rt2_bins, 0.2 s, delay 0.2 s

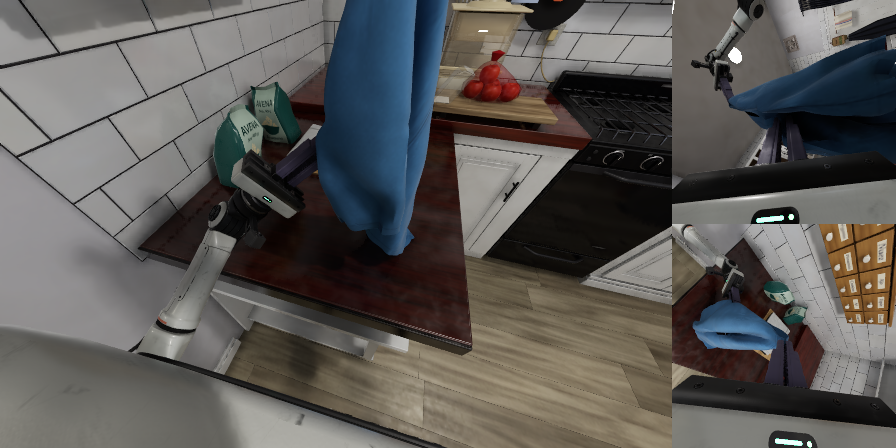R 480 14 1464, 49 52 -71, 65 32 68, 3. L 474 107 1146, 34 -73 58, 24 -53 -81, 9. Base. Head 14 49. Camera 146 19 1324, 64 16 -75, 25 -97 0

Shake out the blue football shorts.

0 128 127 128 125 125 132 248 128 131 130 129 132 127 246 128 128 128 128 128
